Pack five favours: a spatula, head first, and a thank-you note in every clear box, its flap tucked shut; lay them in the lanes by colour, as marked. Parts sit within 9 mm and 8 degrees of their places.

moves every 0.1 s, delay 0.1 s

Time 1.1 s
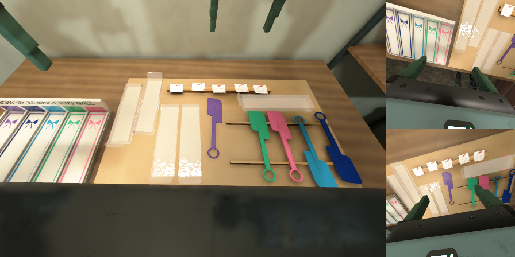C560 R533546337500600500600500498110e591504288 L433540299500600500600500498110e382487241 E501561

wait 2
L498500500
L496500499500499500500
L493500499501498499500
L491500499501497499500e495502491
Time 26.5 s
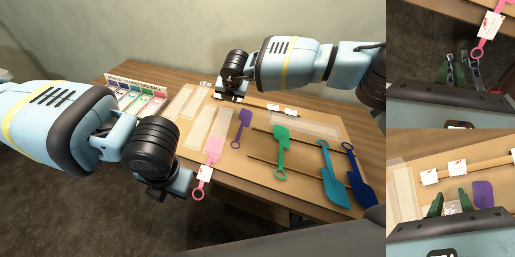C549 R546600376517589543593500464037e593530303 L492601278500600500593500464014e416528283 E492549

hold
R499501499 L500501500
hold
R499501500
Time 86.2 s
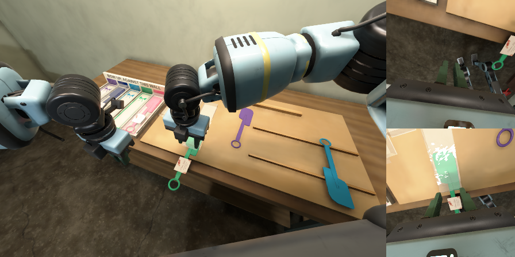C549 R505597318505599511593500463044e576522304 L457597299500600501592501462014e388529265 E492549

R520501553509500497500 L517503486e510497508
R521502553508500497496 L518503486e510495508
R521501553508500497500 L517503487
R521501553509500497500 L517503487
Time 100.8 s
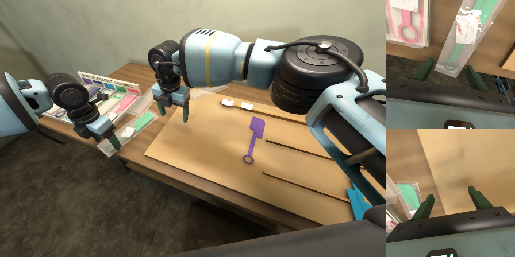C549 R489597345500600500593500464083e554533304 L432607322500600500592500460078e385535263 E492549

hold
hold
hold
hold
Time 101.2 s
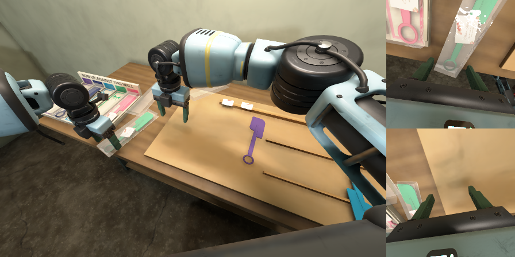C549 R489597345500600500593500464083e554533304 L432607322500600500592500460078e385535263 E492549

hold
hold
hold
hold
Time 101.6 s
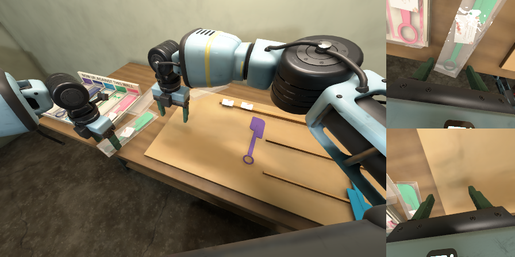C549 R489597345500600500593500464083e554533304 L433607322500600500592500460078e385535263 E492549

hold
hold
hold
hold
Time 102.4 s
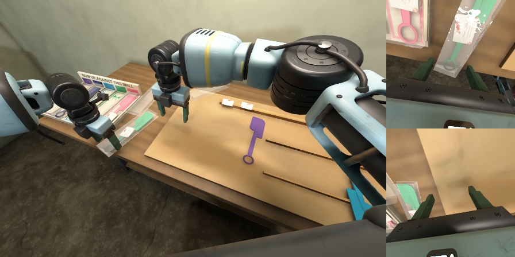C549 R489597345500600500593500464083e554533304 L433607322500600500592500460078e385535263 E492549

hold
hold
hold
hold
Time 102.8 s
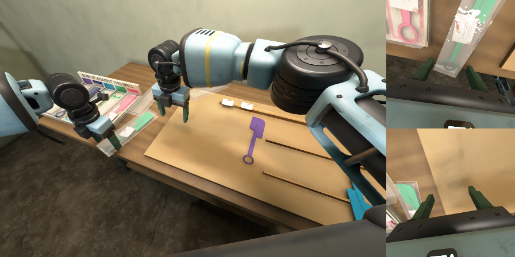C549 R489597345500600500593500464083e554533304 L433607322500600500592500460078e385535263 E492549

hold
hold
hold
hold
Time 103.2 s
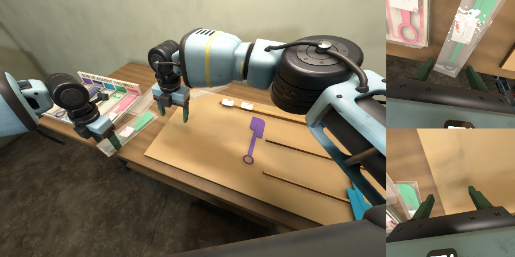C549 R489597345500600500593500464083e554533304 L433607322500600500592500460078e385535263 E492549

hold
hold
hold
hold
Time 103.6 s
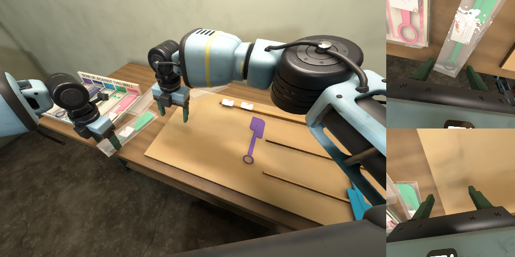C549 R489597345500600500593500464083e554533304 L433607322500600500592500460078e385535263 E492549

hold
hold
hold
hold
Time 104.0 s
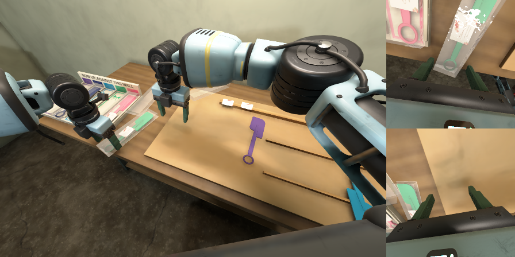C549 R489597345500600500593500464083e554533304 L433607322500600500592500460078e385535263 E492549

hold
hold
hold
hold
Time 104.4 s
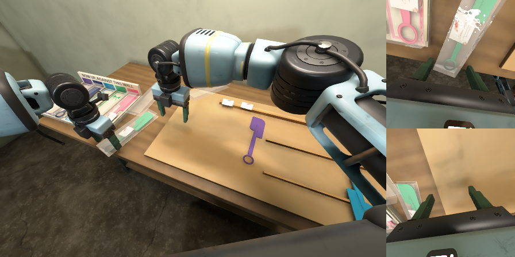C549 R489597345500600500593500464083e554533304 L433607322500600500592500460078e385535263 E492549

hold
hold
hold
hold
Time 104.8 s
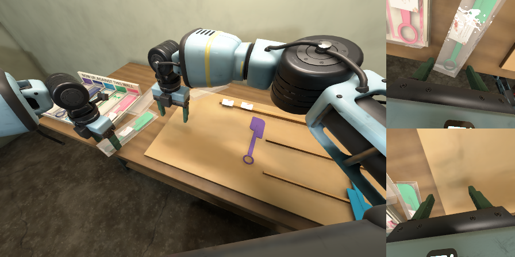C549 R489597345500600500593500464083e554533304 L433607322500600500592500460078e385535263 E492549

hold
hold
hold
hold
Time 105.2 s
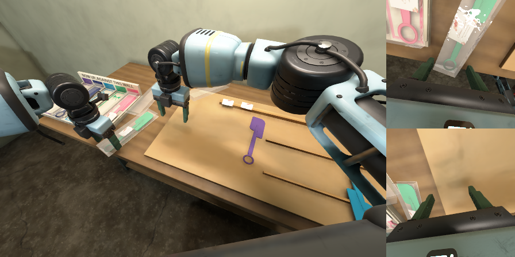C549 R489597345500600500593500464083e554533304 L433607322500600500592500460078e385535263 E492549

hold
hold
hold
hold
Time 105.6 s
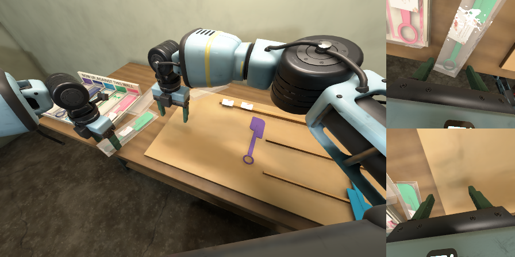C549 R489597345500600500593500464083e554533304 L433607322500600500592500460078e385535263 E492549

hold
hold
hold
hold
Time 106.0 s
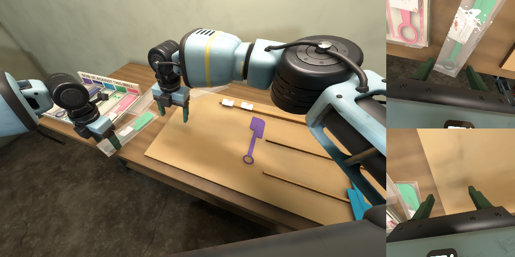C549 R489597345500600500593500464083e554533304 L433607322500600500592500460078e385535263 E492549

hold
hold
hold
hold
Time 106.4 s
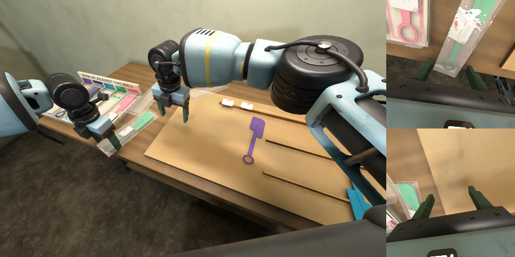C549 R489597345500600500593500464083e554533304 L433607322500600500592500460078e385535263 E492549

hold
hold
hold
hold
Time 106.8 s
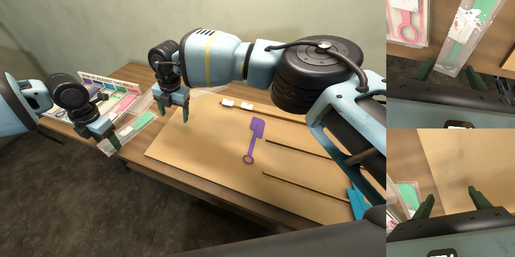C549 R489597345500600500593500464083e554533304 L433607322500600500592500460078e385535263 E492549

hold
hold
hold
hold
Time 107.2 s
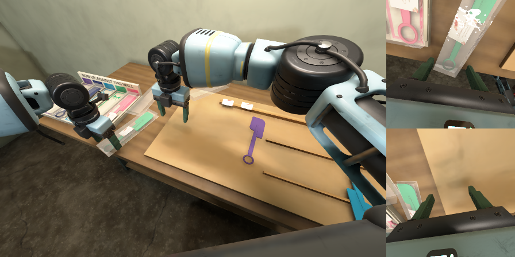C549 R489597345500600500593500464083e554533304 L433607322500600500592500460078e385535263 E492549

hold
L500503502500509500500
L500507504500516500495
L500511504500515500500
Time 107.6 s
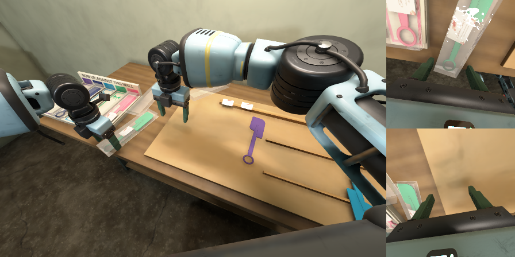C549 R489597345500600500593500464083e554533304 L432608323500600500587500450075e385536263 E492549

L500511502501511501483
L500508501
L500503500500502500500
hold
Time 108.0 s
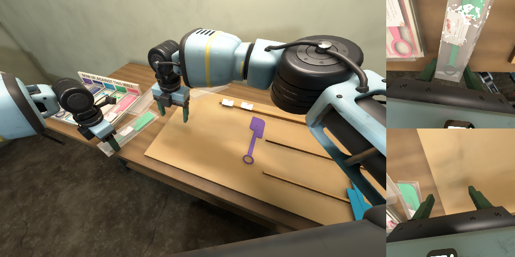C549 R489597345500600500593500464083e554533305 L433611324499600501581501441061e386538264 E492549

R500501501 L500502499
L501497497
L501490494e498491497
L501481494
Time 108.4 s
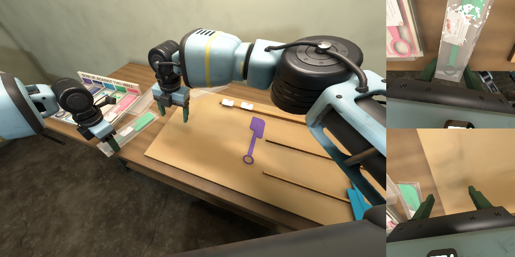C549 R489597345500600500593500464083e554533304 L433610323499600501581501441061e386538264 E492549

L500475495500498500500
L500474493500493500500
L501476490500488500500
L502482489500486500500
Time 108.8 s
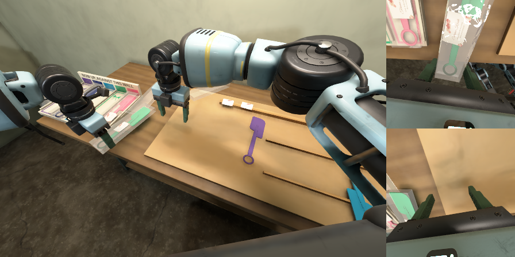C549 R489597345500600500593500464083e554533304 L433600320499600501585501447061e384532261 E492549

L503488490500486500500
L502495494500491500500
hold
hold
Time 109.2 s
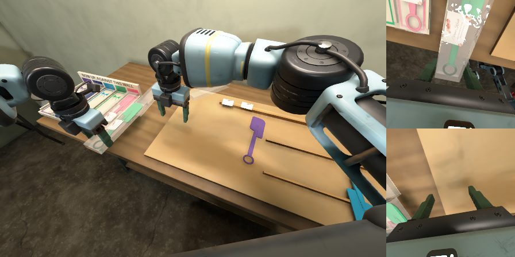C549 R489597345500600500593500464083e554533304 L434595317499600501592501461061e382530259 E492549

L500500500
L500500500500500499500
L500500500504500498500
L500500500509500496500
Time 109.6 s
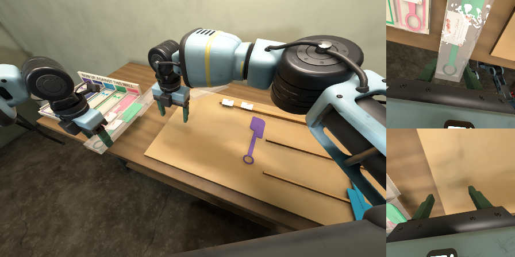C549 R489597345500600500593500464083e554533304 L434595317500600501592501461061e382530259 E492549

L500499500511500495500
L499499500510500495500e488500483
L500500500506500497500
L501499503
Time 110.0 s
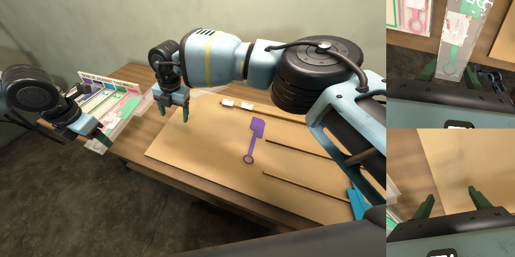C549 R489597345500600500593500464083e554533304 L434595317507598516592500461061e377531252 E492549

L507497517
L512494530
L510496523
L504498509501500500500
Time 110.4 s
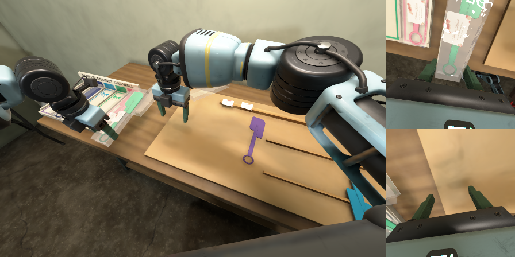C549 R489598345500600500593500464083e554533304 L437594324506599515592500461061e381531257 E492549

hold
hold
hold
hold
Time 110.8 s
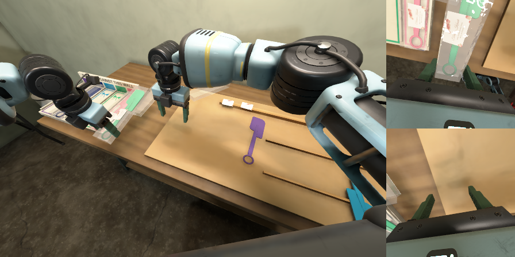C549 R489597345500600500593500464083e554533304 L437594325507598516592500461061e382531259 E492549

L498501494502500500500
L495502488504500499500
L493503485506500498500
L494503485506500497500
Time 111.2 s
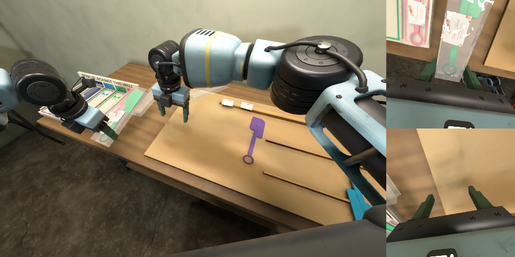C549 R489597345500600500593500464083e554533304 L436594321508597522592501461061e378532253 E492549

L495503486505500497500
L495502489504500498500
L497501494
L501500501
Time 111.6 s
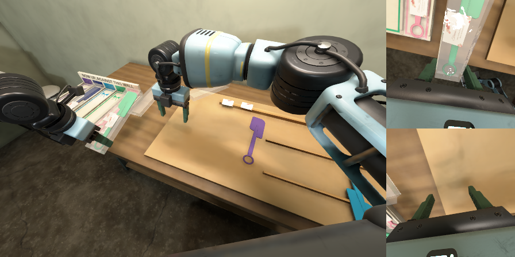C549 R489597345500600500593500464083e554533304 L434595317511596527592501461061e373534247 E492549

L508495518
L513490531e517491525
L511492525
hold
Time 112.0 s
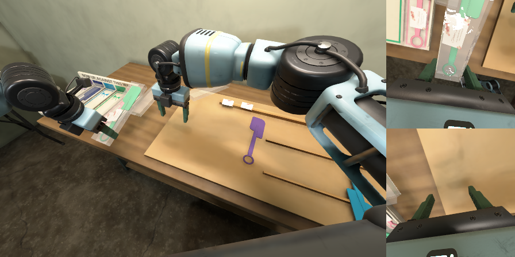C549 R489597345500600500593500464083e554533304 L437593325511596527592500461061e377532253 E492549

hold
hold
hold
hold
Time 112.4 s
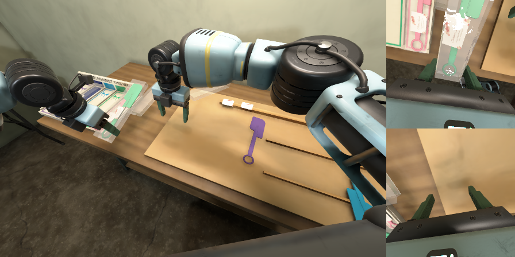C549 R489597345500600500593500464083e554533304 L438592326511596527592501461061e379531254 E492549

L498501496500499505500
L496503491499499509500
L496503489498498511500
L495504489498498512500
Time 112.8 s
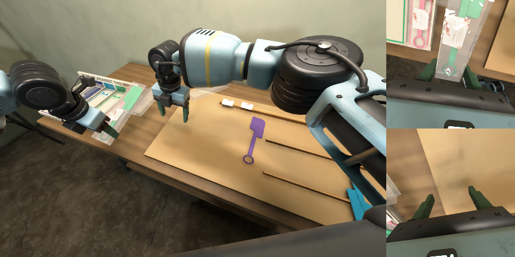C549 R489597345500600500593500464083e554533304 L437593323502596526592508462061e379530255 E492549

L495504489498498512500
L496503489498498511500
L496503489498498511500
L496503490499498511500
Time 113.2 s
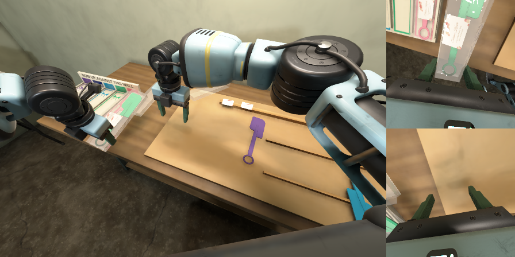C549 R489597345500600500593500464083e554533304 L434595318483596523590525465061e383528259 E492549

hold
L499499503
L501494529e515494514
L504489550
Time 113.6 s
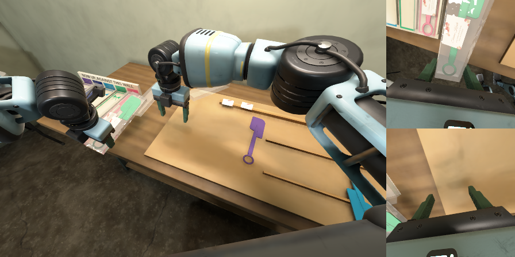C549 R489597345500600500593500464083e554533304 L434595319477595523589529466061e384527260 E492549

L504491540
hold
hold
L499499499500500500500
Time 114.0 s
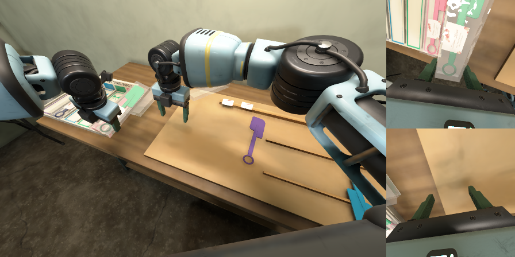C549 R489597345500600500593500464083e554533304 L435592331477595523589530466061e391526267 E492549

hold
hold
L500502493501500497500
L499503486502501494500
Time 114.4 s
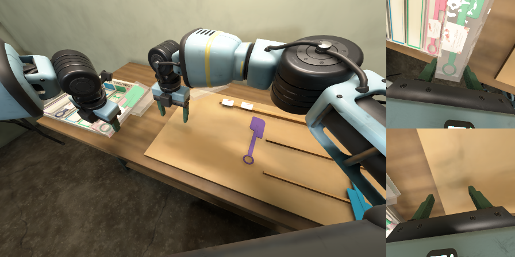C549 R489597345500600500593500464083e554533304 L435592331478595523589529466061e391526267 E492549

L499504482502501492500
L499504481501502491500
L499505480501502491500
L498505480502501491500
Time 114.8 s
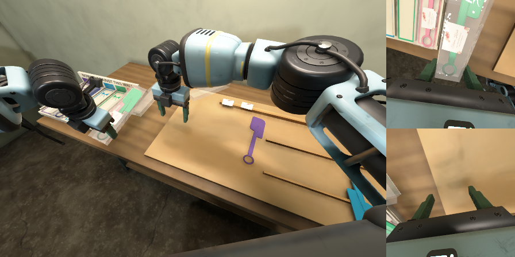C549 R489597345500600500593500464083e554533304 L434594324490596525591519464061e384528260 E492549

L499504483502501492500
L499502487501501494500
L500501492
L500500501500500499500e500497499
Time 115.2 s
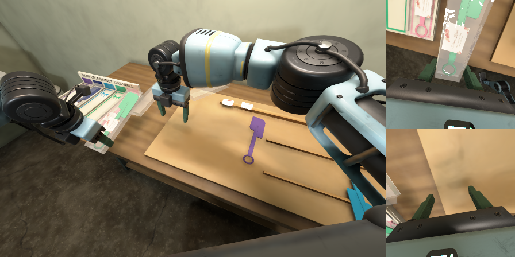C549 R489597345500600500593500464083e554533304 L434595317500596527592511463061e377531251 E492549

L500494523e509494512
L501488540e517493522
L501491531
L500497512
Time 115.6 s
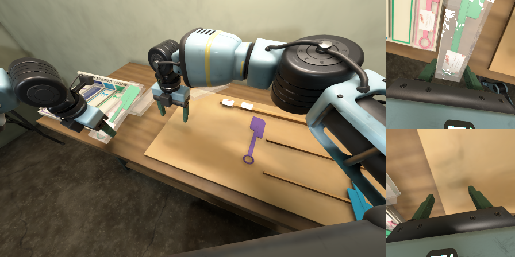C549 R489597345500600500593500464083e554532304 L434592327500596527592510463061e380529255 E492549

hold
hold
L500500500
hold
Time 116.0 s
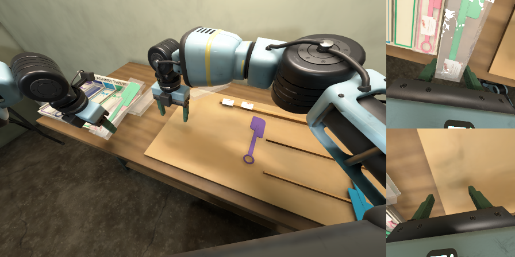C549 R489596345500600500593500464083e554532304 L434591328500596527592510463061e381529257 E492549

L500500499499500500500
L500499495495500500500
L500497491491500500500
L500496489489500501500
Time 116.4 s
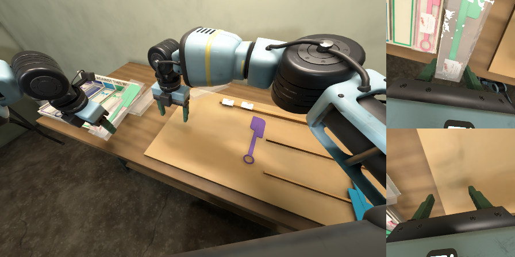C549 R489596345500600500593500464083e554532304 L434591327500597522593509463061e382528257 E492549

L500497489488501501500
L500497489488501501500
L500497489488500501500
L500496489488500501500
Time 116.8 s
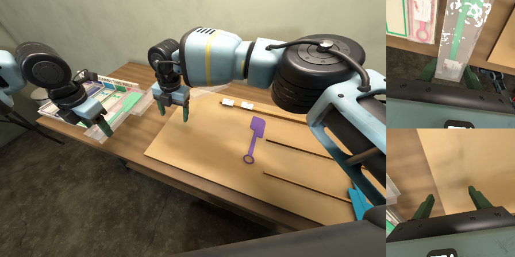C549 R489597345500600500593500464083e554532304 L434590322498600505592503461061e384527260 E492549

L500496489488500501500
L500496489489500501500
L500497490490500501500e508494507
L500498494493500501500e505496504
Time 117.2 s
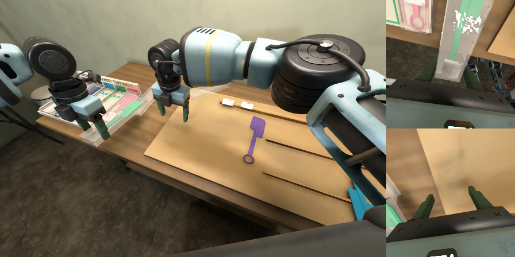C549 R489597345500600500593500464083e554532304 L434588317497599488592499461061e387527263 E492549

L499498494
L494496472
L490492453
L493493463
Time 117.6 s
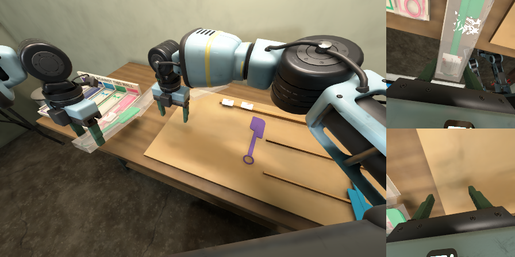C549 R489597345500600500593500464083e554533304 L432587309496599484592498461061e385526261 E492549

L498497485
hold
hold
hold
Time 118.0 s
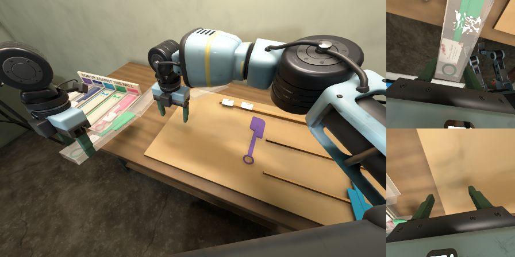C549 R489597345500600500593500464083e554533304 L431586302496599484592498461061e380526254 E492549

hold
hold
L502504507503501502500e504496504
L505507514506501505500
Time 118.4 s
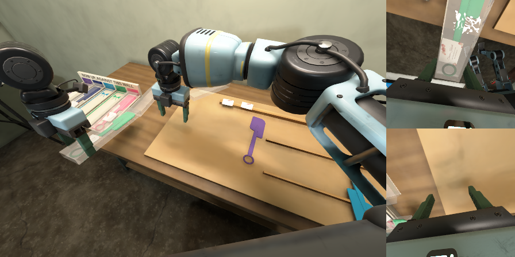C549 R489597345500600500593500464083e554533304 L431586303496599484592498461061e380526255 E492549

L507508518508501506500
L507509519508501506500
L506509518507501505500
L506507514506501504500
